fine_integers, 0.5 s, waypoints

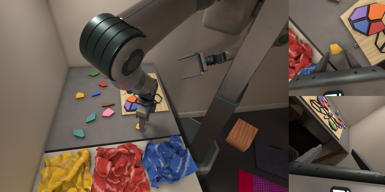R 233 -85 57, 74 54 -41, 65 -39 66, 128. L 149 453 23, 0 0 -100, 32 -95 0, 64. Base. Camera -126 853 691, 42 -59 -69, -78 -62 5
23258,-8496,5682,19301,16804,16592,12800,14895,45283,2344,-30988,-5160,3,6385,0,0,0

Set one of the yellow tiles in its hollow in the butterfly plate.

23232,-8494,5682,19304,16802,16592,12800,15055,45126,526,-30965,-5291,37,6385,-12,-5,-2
